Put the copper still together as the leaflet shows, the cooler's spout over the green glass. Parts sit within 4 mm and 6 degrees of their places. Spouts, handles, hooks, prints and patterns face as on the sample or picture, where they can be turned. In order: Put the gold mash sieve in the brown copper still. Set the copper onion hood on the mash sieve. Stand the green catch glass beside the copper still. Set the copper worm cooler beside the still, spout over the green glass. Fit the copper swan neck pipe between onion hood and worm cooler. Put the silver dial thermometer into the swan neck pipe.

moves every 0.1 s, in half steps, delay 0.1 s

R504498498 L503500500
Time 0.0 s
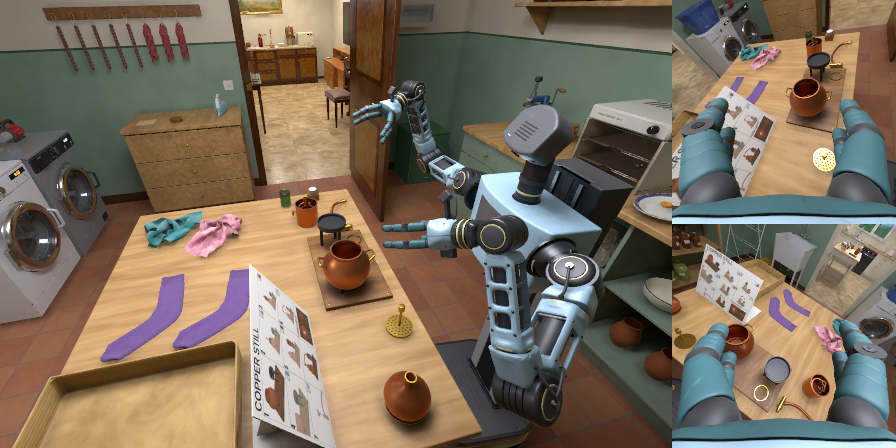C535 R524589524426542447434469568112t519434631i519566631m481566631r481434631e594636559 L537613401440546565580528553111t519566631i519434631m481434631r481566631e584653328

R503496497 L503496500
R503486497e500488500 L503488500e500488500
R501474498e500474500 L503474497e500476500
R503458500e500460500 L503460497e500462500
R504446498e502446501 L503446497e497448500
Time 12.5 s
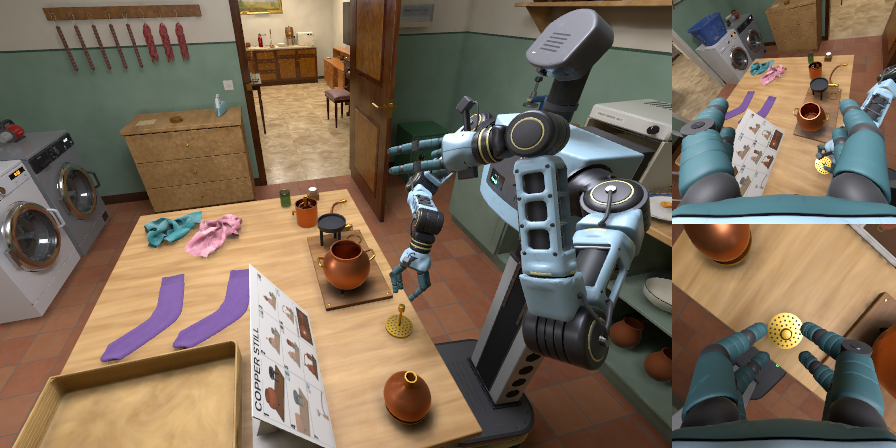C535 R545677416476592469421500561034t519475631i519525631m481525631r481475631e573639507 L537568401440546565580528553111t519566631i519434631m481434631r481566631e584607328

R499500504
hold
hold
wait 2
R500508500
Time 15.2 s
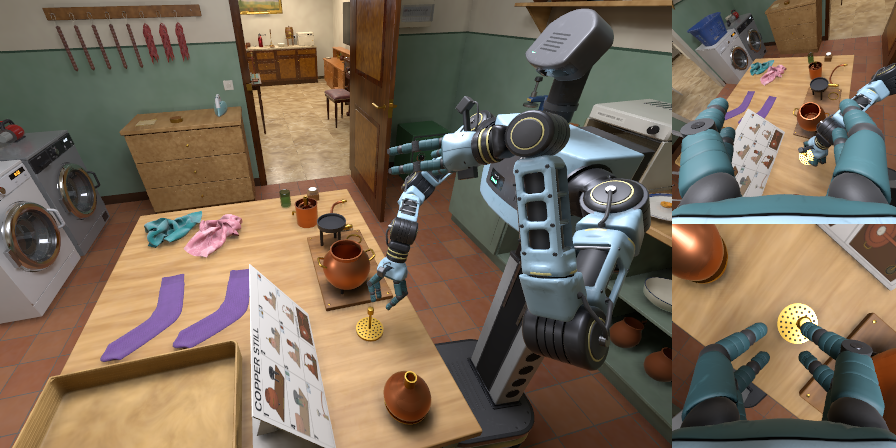C535 R526681413477592468420501560034t519475631i519525631m481525631r481475631e566635502 L537568401440546565580528553111t519566631i519434631m481434631r481566631e584607328

R457478506
R475488505
hold
hold
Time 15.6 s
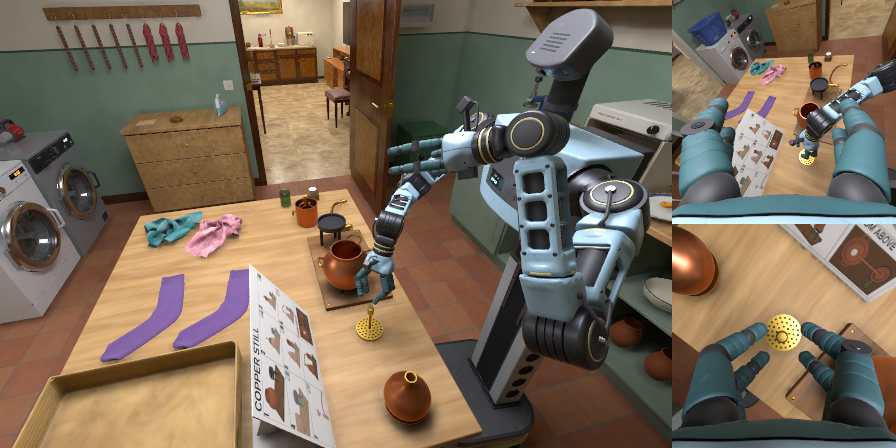C535 R519678414477592468420501560034t519475631i519525631m481525631r481475631e564633501 L537568401440546565580528553111t519566631i519434631m481434631r481566631e584607328

hold
hold
R504508498
R504518495
R506534489500500503500
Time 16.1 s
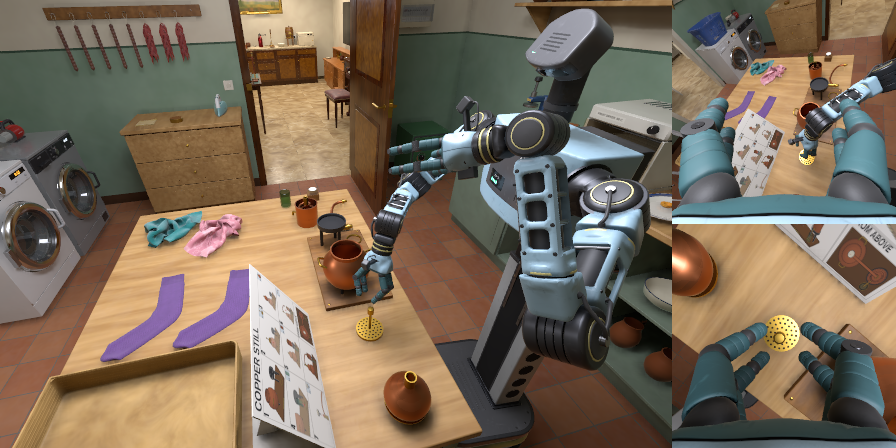C535 R518678414477592468420501560034t519475631i519525631m481525631r481475631e564634500 L537568401440546565580528553111t519566631i519434631m481434631r481566631e584607328

R504546485
R501556483e505506478
R497556482
R494546485
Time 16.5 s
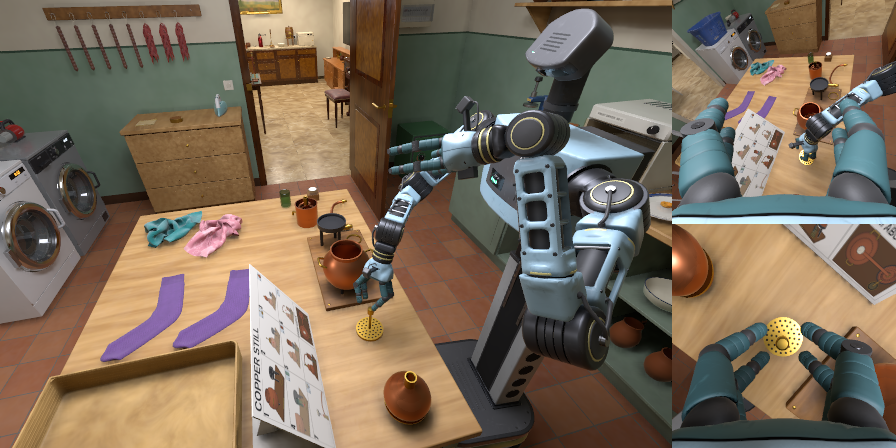C535 R519684412476592469420500560034t519475631i519525631m481525631r481475631e565635498 L537568401440546565580528553111t519566631i519434631m481434631r481566631e584607328

R495534491
R498520496
R500508500500500500500
R502502501
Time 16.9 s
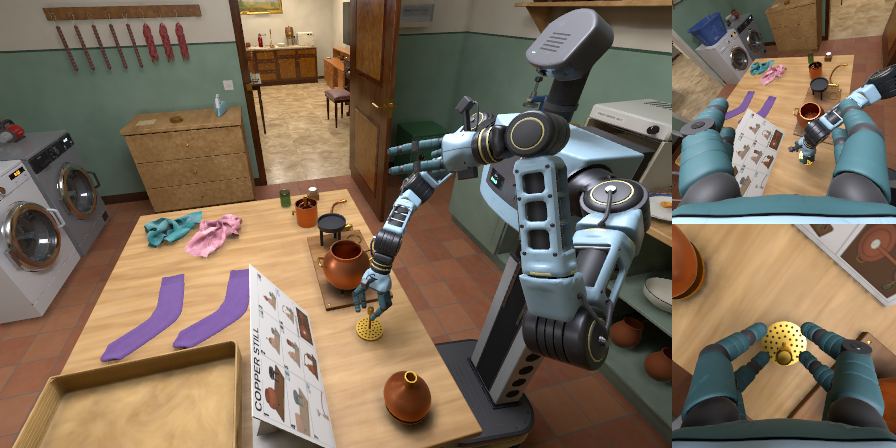C535 R517691409476592469420500560034t519475631i519525631m481525631r481475631e566635495 L537568400440546565580528553111t519566631i519434631m481434631r481566631e584607328

hold
hold
Rt500509500i500492500m500493500r500507500
Ri500493500m500488497r500512497
R502498501t500508500i500493500m500488497r500512497
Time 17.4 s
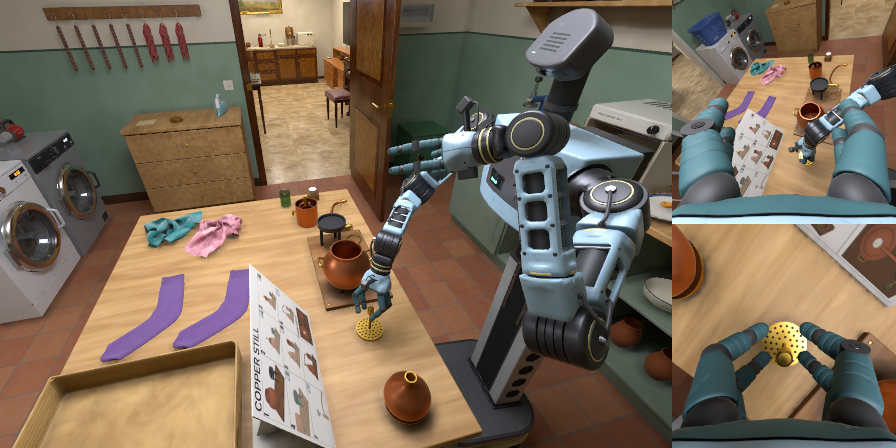C535 R517691409476592469420500560023t519481631i519520631m481520631r481480631e566635495 L537568401440546565580528553111t519566631i519434631m481434631r481566631e584607328

Ri500495500m500488496r500512496
Rm500488495r500512495
hold
hold
hold
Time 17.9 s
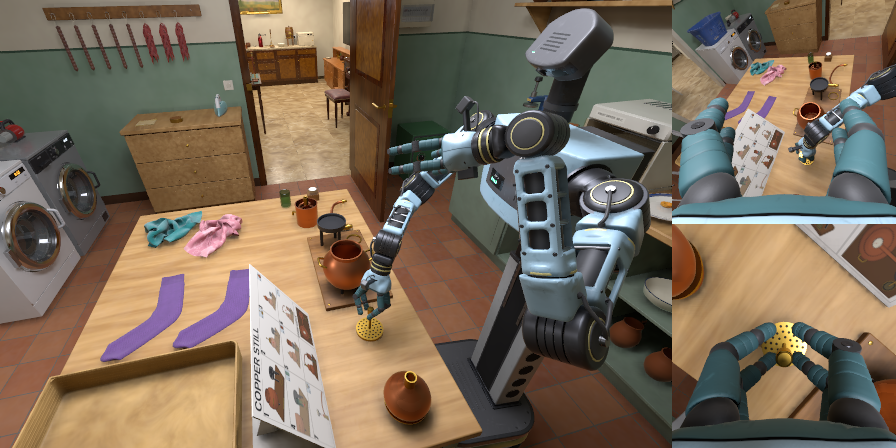C535 R517692409476592469420500560015t519485631i519516631m481515629r481485629e566635495 L537568401440546565580528553111t519566631i519434631m481434631r481566631e584607328

hold
R502486501
R500472503
R501448506500502500500
R500426510
R494404526500508500500
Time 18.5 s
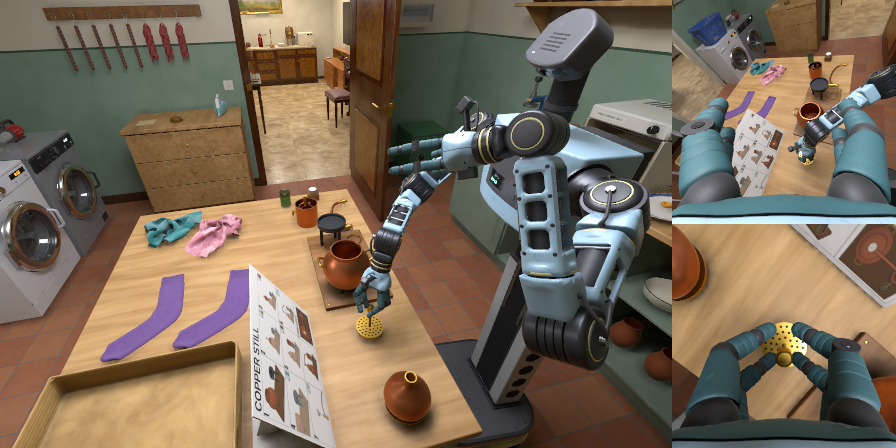C535 R517687410476592469420500561015t519485631i519515631m481515629r481485629e565634496 L537568400440546565580528553111t519566631i519434631m481434631r481566631e584607328

R486390543500512500500
R482384557500516500500e474472541
R480380566500518500500e473468543
R477380569500520500500e473464540
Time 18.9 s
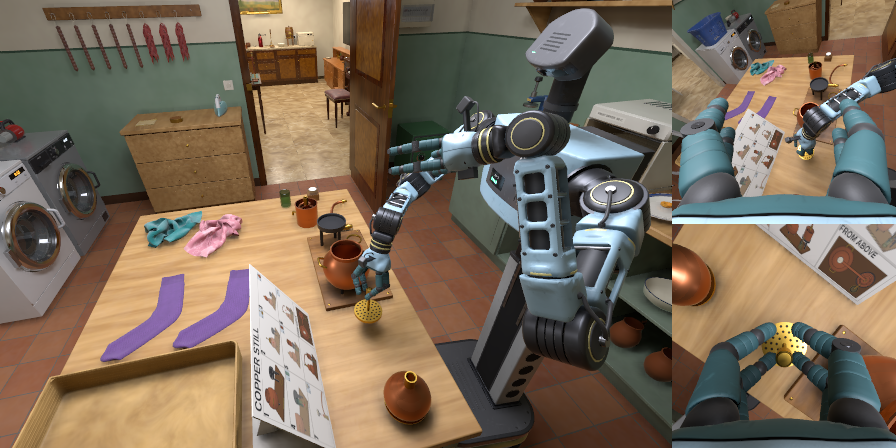C535 R515672415474592470424500565015t519485631i519515631m481515629r481485629e563632500 L537568400440546565580528553111t519566631i519434631m481434631r481566631e584607328

R479380570501520498500
R477382574501522498500
R474388580501524498500
R470404591500526500500
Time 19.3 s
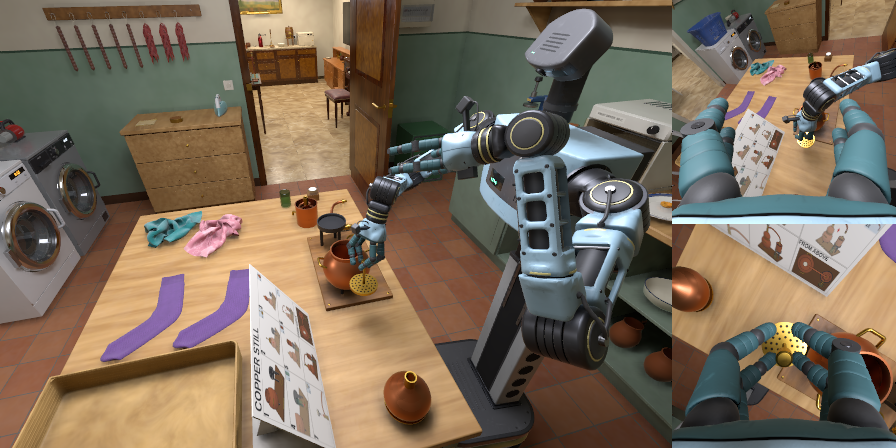C535 R511651427471592473432500574015t519485631i519515631m481515629r481485629e558625508 L537568401440546565580528553111t519566631i519434631m481434631r481566631e584607328

R466426606500530500500
R461458618502534501500
R459484624503536500500
R461504615503534500500e524490563
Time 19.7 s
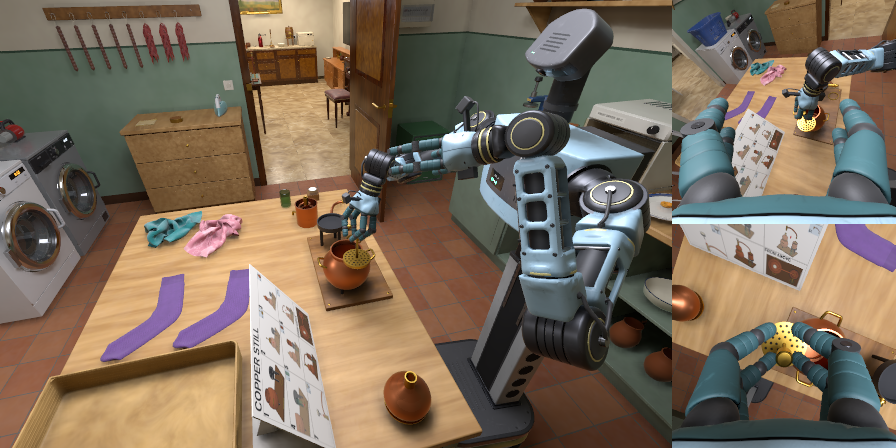C535 R506641444467592478445500584014t519485631i519515631m481515629r481485629e560622517 L537568401440546565580528553111t519566631i519434631m481434631r481566631e584607328

R468514600501530498500e524492556
R477516576500522500500
R484512554500516500500
R492508532
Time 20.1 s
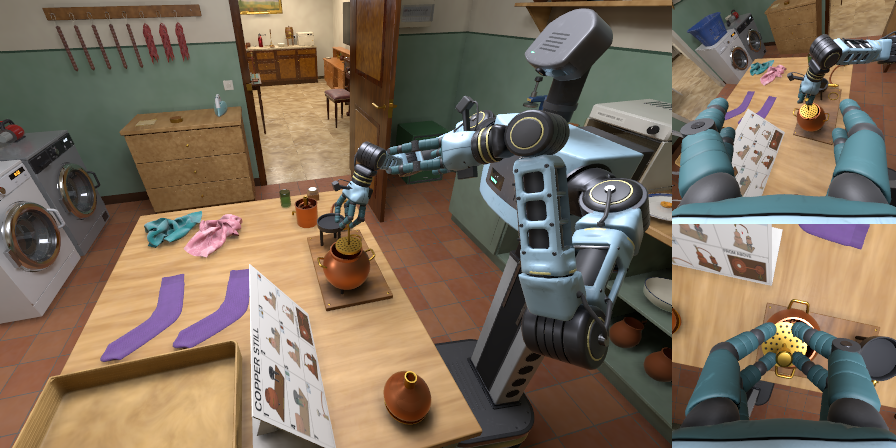C535 R500643459464592484459500591014t519485631i519515631m481515629r481485629e563622525 L537568401440546565580528553111t519566631i519434631m481434631r481566631e584607328

hold
R501500506502502501500
hold
hold
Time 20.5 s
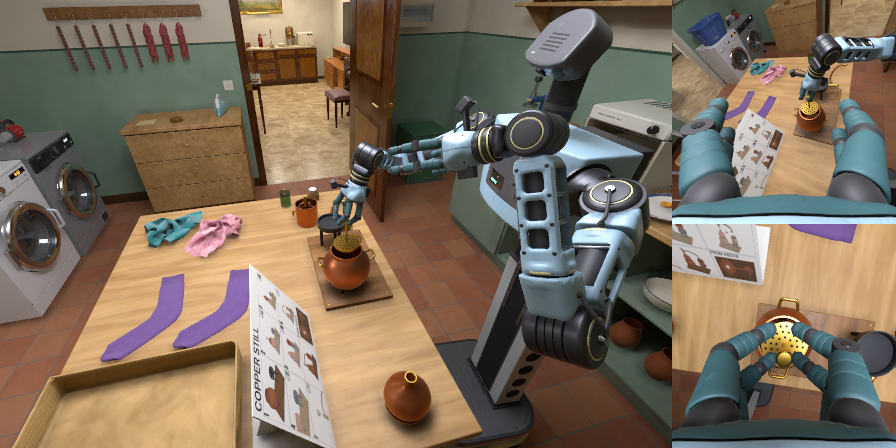C535 R499644462463592485462500592014t519485631i519515631m481515629r481485629e564621526 L537568401440546565580528553111t519566631i519434631m481434631r481566631e584607328

hold
R501508498
R501522496498500499500
R501546496
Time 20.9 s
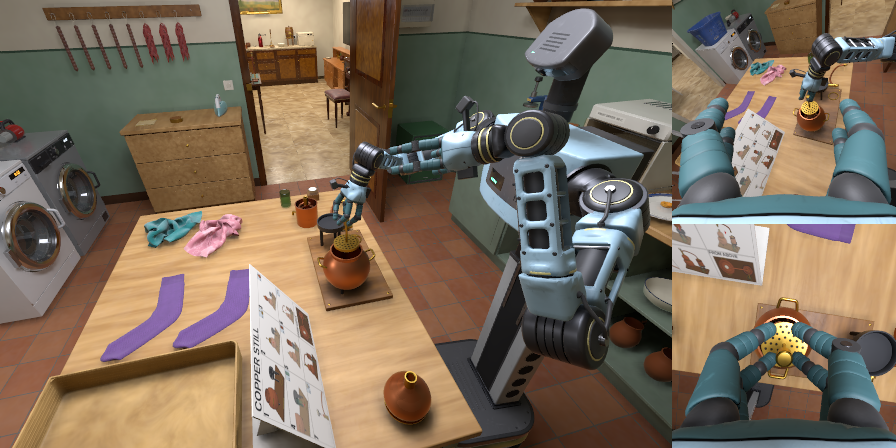C535 R499644462463592485462499592014t519485631i519515631m481515629r481485629e564622526 L537568401440546565580528553111t519566631i519434631m481434631r481566631e584607328

R503566497
R503582500
R504592501
R504596501499500502500
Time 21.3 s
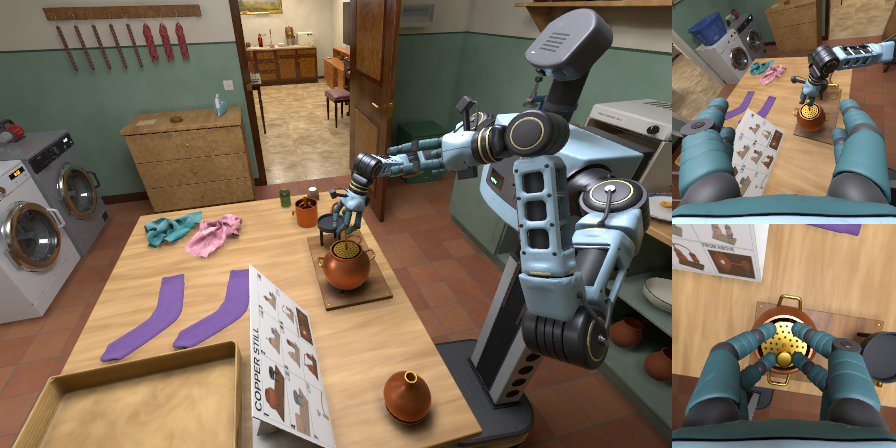C535 R499653462464592485462500592014t519485631i519515631m481515629r481485629e567624526 L537568401440546565580528553111t519566631i519434631m481434631r481566631e584607328

R503594500
R503584500e518518499
R504570501
R504554501
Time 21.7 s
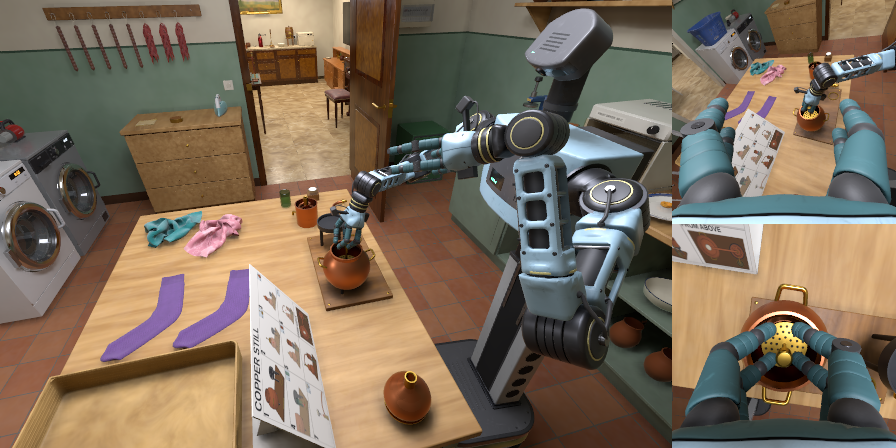C535 R499668462464592484462501592014t519485631i519515631m481515629r481485629e571629526 L537568401440546565580528553111t519566631i519434631m481434631r481566631e584607328

R504542501
R503532500
R503528500
hold
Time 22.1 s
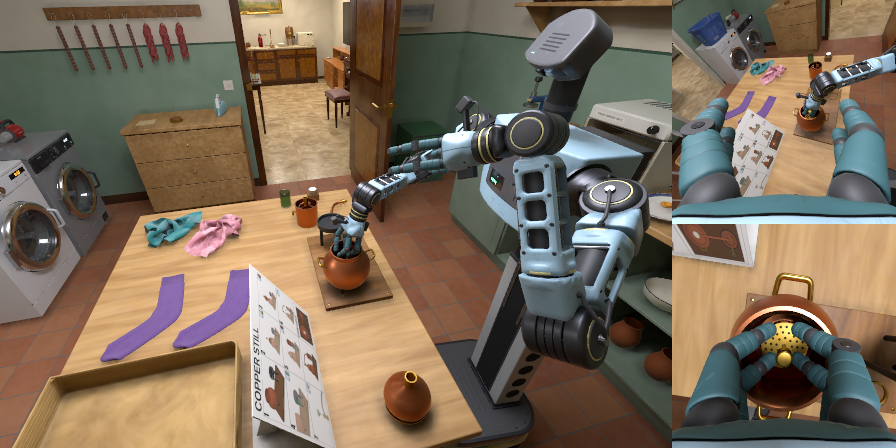C535 R499677462463592484462501592014t519485631i519515631m481515629r481485629e572630526 L537568401440546565580528553111t519566631i519434631m481434631r481566631e584607328

hold
hold
hold
Rm500507500r500493500
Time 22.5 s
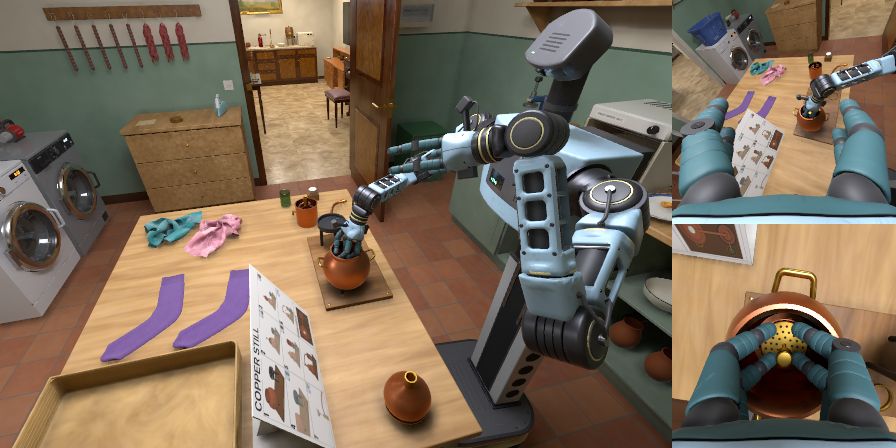C535 R499679461463592484462501592014t519485631i519515631m481515629r481485629e573631525 L537568401440546565580528553111t519566631i519434631m481434631r481566631e584607328

Rm500506499r500494499
hold
Rm500506499r500495499
R503502503m500507500r500493500
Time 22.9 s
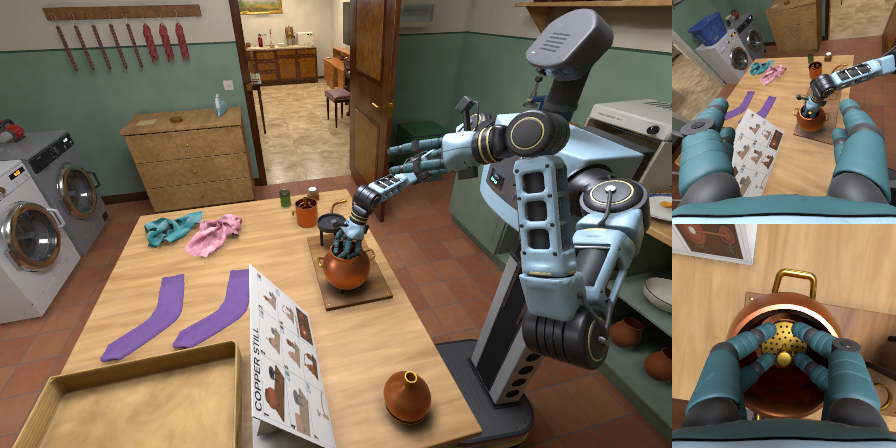C535 R499679461463592484462500592014t519485631i519515631m481519628r481481628e573631525 L537568401440546565580528553111t519566631i519434631m481434631r481566631e584607328

Rm500510501r500491501
Rm500512502r500488502
hold
R503504503m500502502r500499502
Rm500502502r500498502
Rm500502502r500499502
Rm500503502r500498502
hold
Rm500504501r500498500
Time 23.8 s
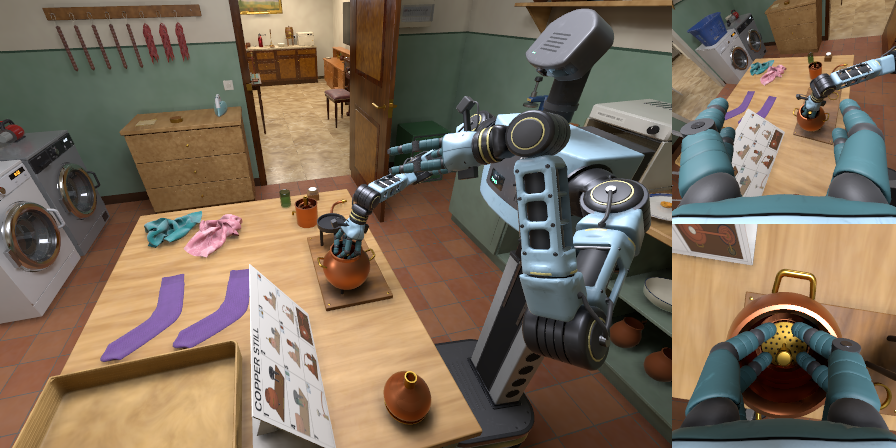C535 R499678461464592485462500592014t519485631i519515631m481523630r481478630e572631525 L537568401440546565580528553111t519566631i519434631m481434631r481566631e584607328

R503500503m500503500r500498499 L500504500
R503490503 L499516494500498497500
R503474503 L497534485498496496500
R503452503m500500499r500500499 L493556474498494493500
R502432501r500501500 L490580461496492489500
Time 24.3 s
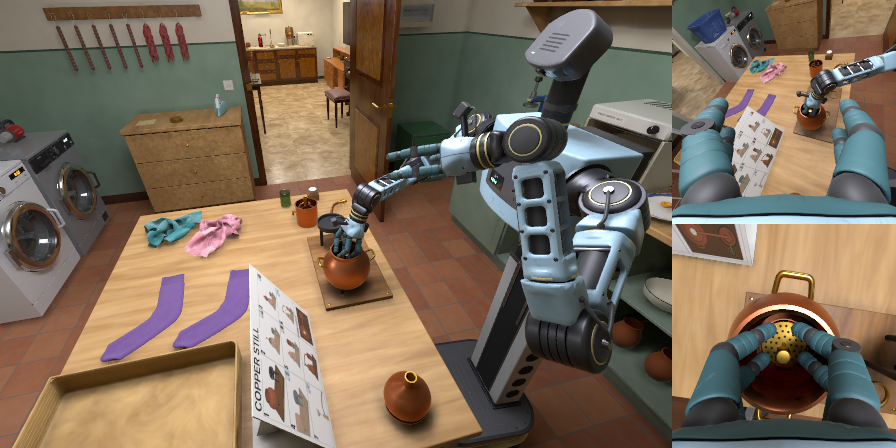C535 R499675462464592484462501592014t519485631i519515631m481524630r481476629e572630526 L536572399440547564579527554111t519566631i519434631m481434631r481566631e587610326

R502416501m500498500r500501501 L486602450496490486500e575558486
R501410498m500499502 L482616442495488483500e584560488
R501412498 L482624439495486483500e589558492
R502426501r500500501 L481626438494486482500e586550495
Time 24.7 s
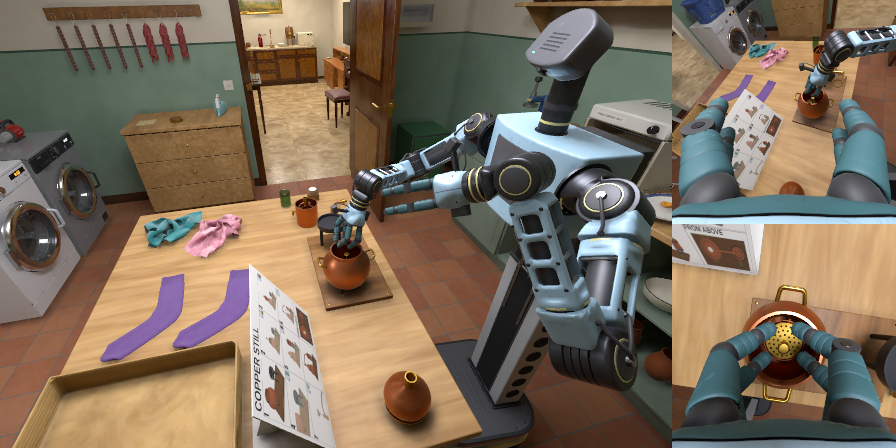C535 R499662462463592484462501592014t519485631i519515631m481523631r481477630e569627526 L533590390440553560578522558111t519566631i519434631m481434631r481566631e600620324

R502442501 L483626438494486482500
R502462501 L485626439494486482500
L488628439494486482500
R502492501 L495628439494486482500
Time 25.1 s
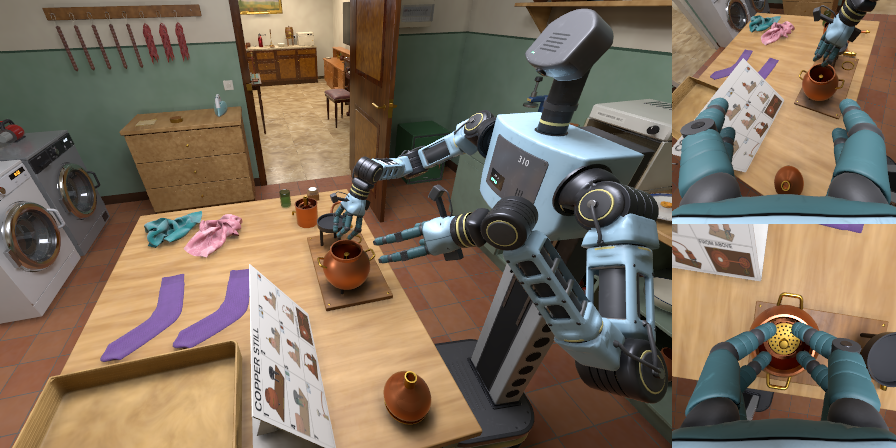C535 R499654462463592484462501592014t519485631i519515631m481522631r481477631e567625526 L530610380442560554576516564111t519566631i519434631m481434631r481566631e614626324

L503628438494486482500e574524511
L516628439494486482500e576522515
L528626440494486482500e579520517
L537626442494486482500e580514519
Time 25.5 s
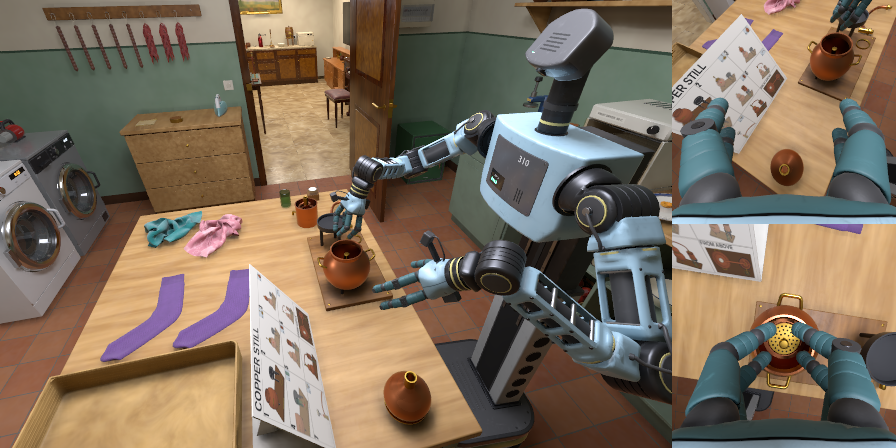C535 R499654462463592484462501592014t519485631i519515631m481522631r481477631e567625526 L531631370444567548572510569111t519566631i519434631m481434631r481566631e627630326

L544624443494488482500e577510519
L547624442494488482500e573508521
L548622444494488482500e568504521
L548622444494486482500e559502522
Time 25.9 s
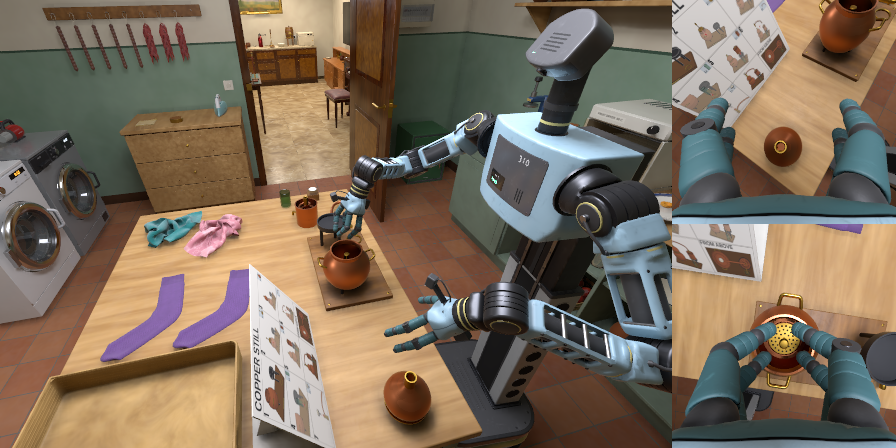C535 R499654462463592484462501592014t519485631i519515631m481522631r481477631e567625526 L536649362447573544569506572111t519566631i519434631m481434631r481566631e637632328

L548622444494486482500e552502522
L546616447495488483500
L542606451495490483500
L536586459496490486500
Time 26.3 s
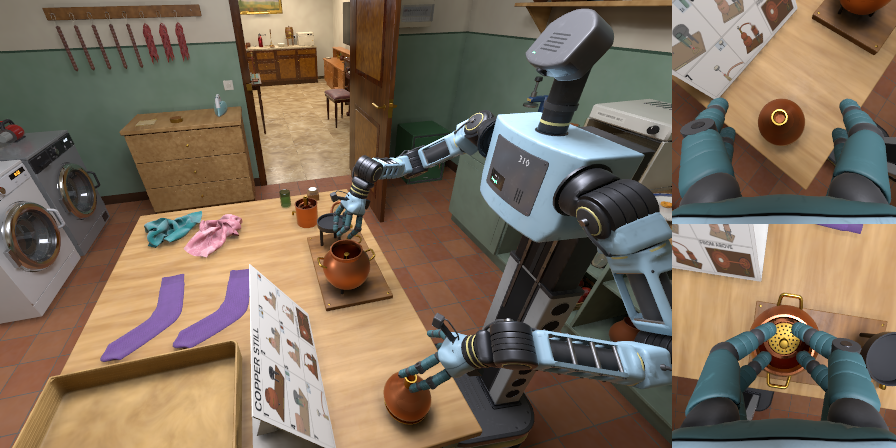C535 R499654462463592484462501592014t519485631i519515631m481522631r481477631e567625526 L543668352451578538564502577111t519566631i519434631m481434631r481566631e646632332

L527564470
L518542481497496495500
L510522490
hold
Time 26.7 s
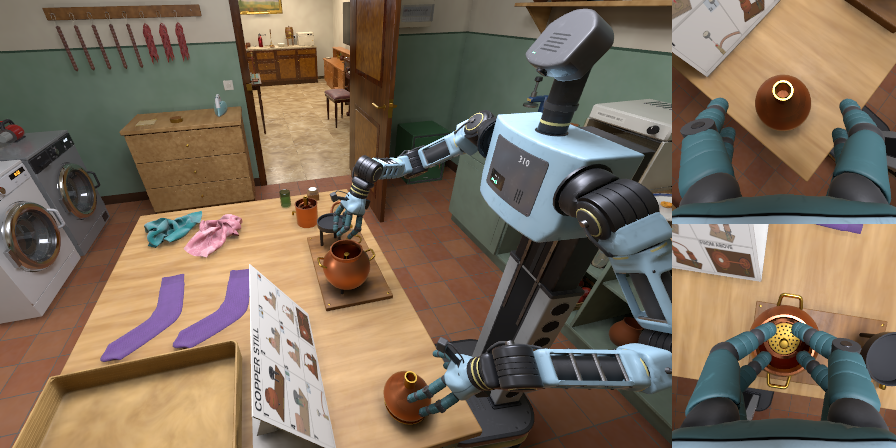C535 R499654462463592484462501592014t519485631i519515631m481522631r481477631e567625526 L547679347454582535561500579111t519566631i519434631m481434631r481566631e649632333

hold
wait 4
L503496503
hold
hold
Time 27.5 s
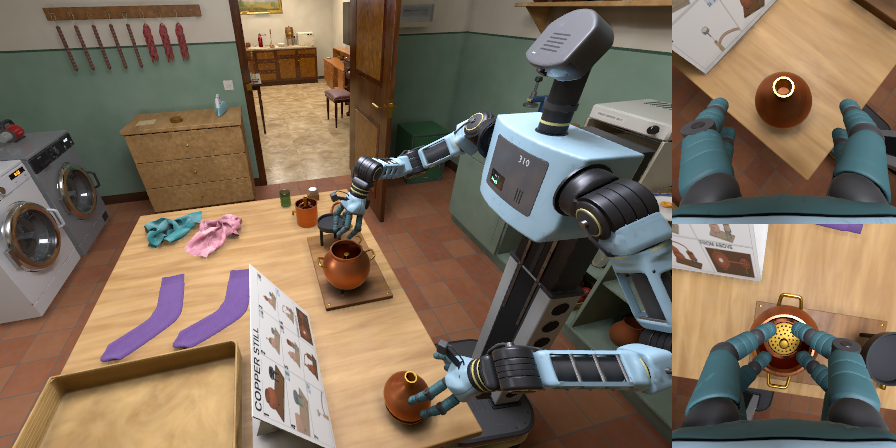C535 R499654462463592484462501592014t519485631i519515631m481522631r481477631e567625526 L548679347454582535561500579111t519566631i519434631m481434631r481566631e649632333

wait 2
Lt500505498i500495498m500495498r500505498
Lt500514493i500486493m500486493r500514493
Lt500523486i500477486m500477486r500523486
Lt500523484i500477484m500477484r500523484
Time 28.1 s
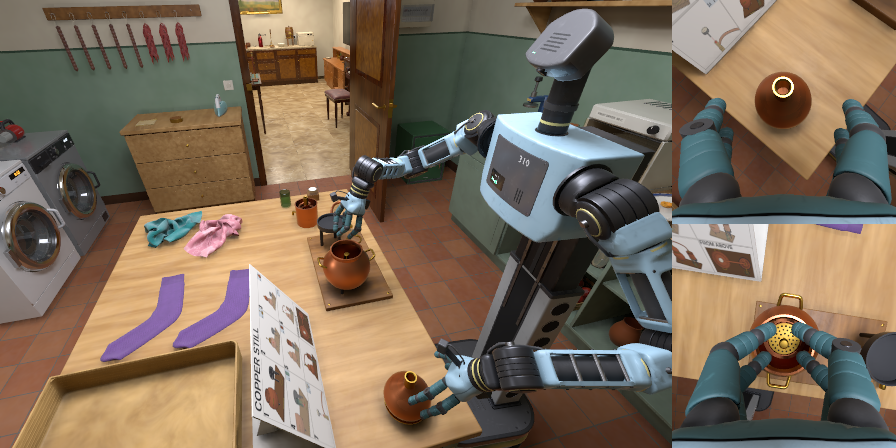C535 R499654462463592484462501592014t519485631i519515631m481522631r481477631e567625526 L548679347454582535561500579111t519572629i519429629m481429629r481571629e649632333

Li500483487m500483487r500517487
hold
hold
hold
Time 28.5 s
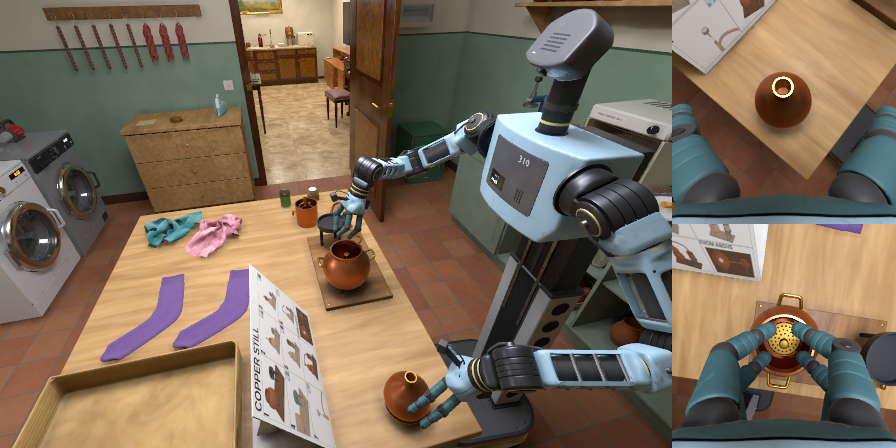C535 R499654462463592484462501592014t519485631i519515631m481522631r481477631e567625526 L548679347454582535561500579111t519594613i519406613m481406613r481594613e649632333

L499510504t500494505i500506505m500506505r500494505
L494524508t500487509i500513509m500513509r500487509
L486546511500498500500i500513508m500513508r500487508e480520515
L477566515t500490506i500511507m500511507r500489507e471528520
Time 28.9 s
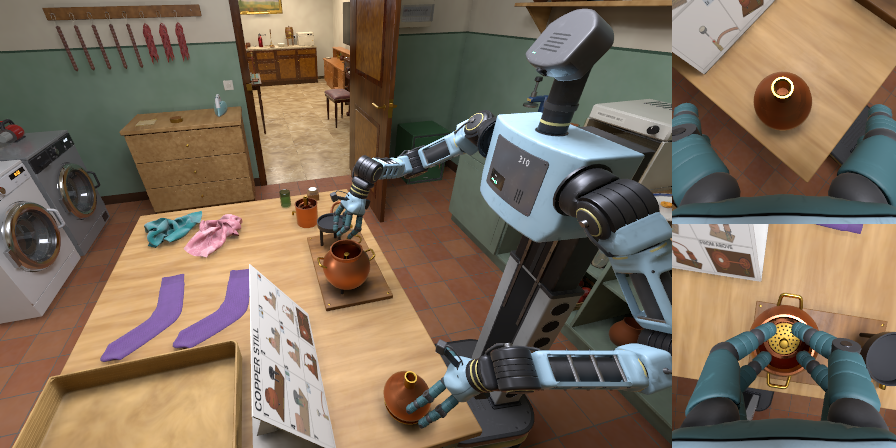C535 R499654462463592484462501592014t519485631i519515631m481522631r481477631e567625526 L547682348454582535561500579111t519584621i519415620m481415620r481585620e648633334

L470586522t500501499i500501500m500501500r500499500e463536527
L469596526t500494503i500510506m500510506r500490506e456538529
L467596528t500496502i500503502m500503502r500497502e455536530
L471586526500500500500t500487506i500516507m500516507r500484507e458532530
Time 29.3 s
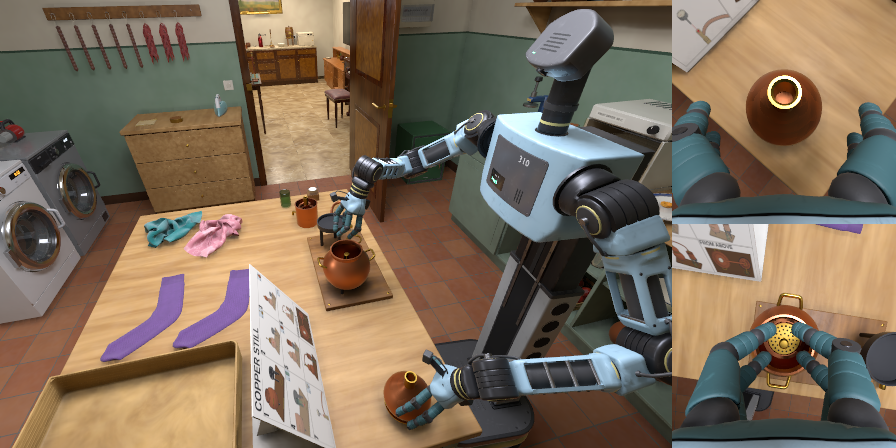C535 R499654462463592484462501592014t519485631i519515631m481522631r481477631e567625526 L541697351454582535560500580111t519578624i519423625m481423625r481577625e642639338

L478568521t500499501i500502501m500502501r500498501
L485548516t500495502i500510504m500510504r500490504
L492526509t500503499i500495498m500495498r500505498
hold
